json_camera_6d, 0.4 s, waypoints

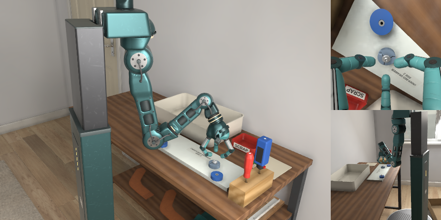R 214 193 1278, -1 92 40, -77 -26 58, 39, tips 0 -31 138, 23 13 136, -23 13 136. Base. Camera 1548, 1 -91 -41
{"arm": {"position": [0.214, 0.193, 1.278], "rotation": [-0.633, 0.307, -0.711, -0.774, -0.261, 0.577], "gripper": 0.039, "thumb": [0.000, -0.031, 0.138], "index": [0.023, 0.013, 0.136], "middle": [-0.023, 0.013, 0.136]}, "base": [0.000, 0.000, 0.000]}

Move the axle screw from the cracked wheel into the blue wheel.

{"arm": {"position": [0.214, 0.192, 1.282], "rotation": [-0.633, 0.306, -0.710, -0.774, -0.262, 0.577], "gripper": 0.032, "thumb": [0.000, -0.028, 0.138], "index": [0.019, 0.011, 0.136], "middle": [-0.019, 0.012, 0.135]}, "base": [0.000, 0.000, 0.000]}
